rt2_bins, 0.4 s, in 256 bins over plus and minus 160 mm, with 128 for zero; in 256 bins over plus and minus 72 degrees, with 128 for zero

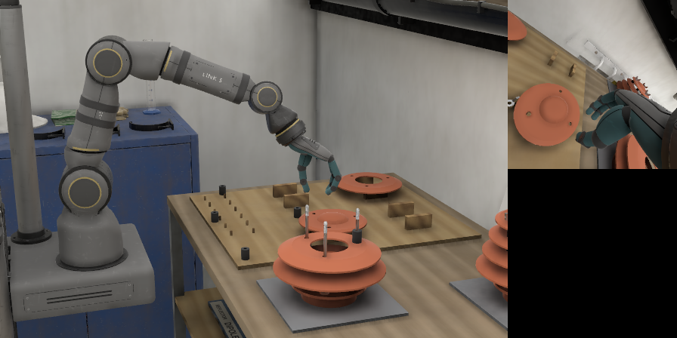R 517 -122 129, 0 0 -100, 88 -47 0, 32, tips 13 17 105, 20 61 105, 5 62 105. Base. Camera -35 -1578 628, 26 92 -28, 96 -28 -1

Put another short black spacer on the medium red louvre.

0 133 199 109 127 128 137 151 128 128 128 128 128 128 128 128 128 128 128 128
